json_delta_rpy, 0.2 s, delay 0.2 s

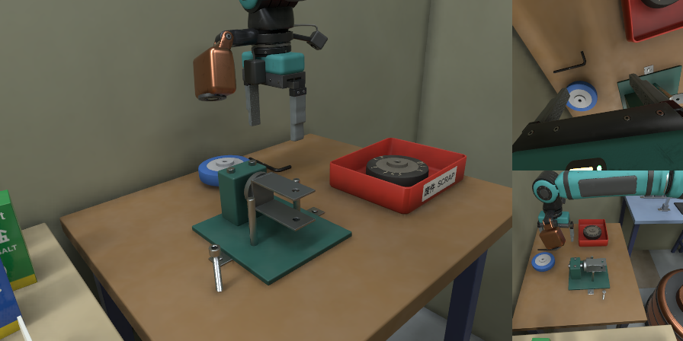R 884 -125 104, 0 0 -100, -100 6 0, 110. Camera 382 297 296, 74 -55 -39, -62 -78 -6

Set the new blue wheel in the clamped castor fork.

{"arm": {"position": {"x": 17.0, "y": 14.6, "z": -14.2}, "rotation": {"roll": -0.1, "pitch": 0.1, "yaw": 11.0}}}
